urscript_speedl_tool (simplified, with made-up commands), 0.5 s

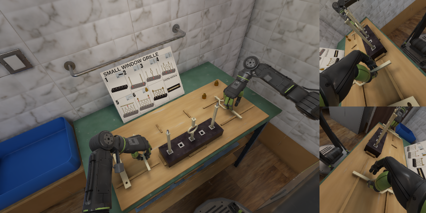R 326 668 566, 7 99 -16, -87 -1 -50, 27, tips 15 26 124, 23 68 126, 6 68 125, -10 40 66, -22 39 60. L -131 654 300, 4 100 -3, -88 2 -47, 5, tips 15 -36 124, 24 -55 125, 7 -56 125, -11 -42 56, -22 -42 51. Base. Camera 731, -7 74 66, 100 10 0

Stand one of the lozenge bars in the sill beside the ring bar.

right: speedl(in_tool([0.000, 0.000, 0.000, 0.00, 0.00, 0.00]), a=5)
right: rq_move(185)
right: set_thumb([0.000, 0.000, 0.000])
right: set_index([0.000, 0.000, 0.000])
right: set_middle([0.000, 0.000, 0.000])
right: set_ring([0.000, 0.000, 0.000])
right: set_little([0.000, 0.000, 0.000])
left: speedl(in_tool([0.032, -0.023, -0.036, 0.12, -0.64, 0.13]), a=5)
left: rq_move(255)
left: set_thumb([0.000, 0.000, 0.000])
left: set_index([0.000, 0.000, 0.000])
left: set_middle([0.000, 0.000, 0.000])
left: set_ring([0.000, 0.000, 0.000])
left: set_little([0.000, 0.000, 0.000])
set_base([0.000, 0.000, 0.000])
